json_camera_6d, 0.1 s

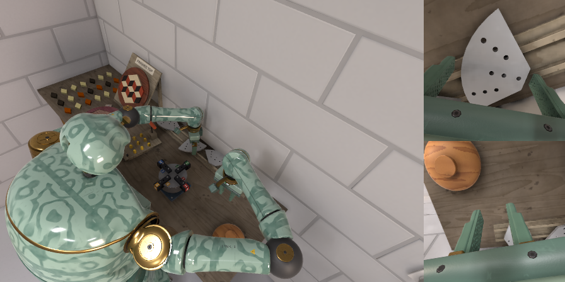R 56 202 901, -11 66 75, -79 -51 33, 34. L -103 17 1257, -11 65 75, -19 -76 63, 106. Base. Camera 992, 10 -65 -75
{"right": {"position": [0.056, 0.202, 0.901], "rotation": [-0.599, 0.557, -0.575, -0.794, -0.508, 0.334], "gripper": 0.034}, "left": {"position": [-0.103, 0.017, 1.257], "rotation": [-0.976, 0.075, -0.204, -0.189, -0.755, 0.628], "gripper": 0.106}, "base": [0.000, 0.000, 0.000]}

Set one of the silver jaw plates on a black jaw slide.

{"right": {"position": [0.056, 0.202, 0.901], "rotation": [-0.599, 0.557, -0.575, -0.794, -0.508, 0.335], "gripper": 0.034}, "left": {"position": [-0.103, 0.018, 1.257], "rotation": [-0.976, 0.075, -0.204, -0.189, -0.755, 0.628], "gripper": 0.066}, "base": [0.000, 0.000, 0.000]}
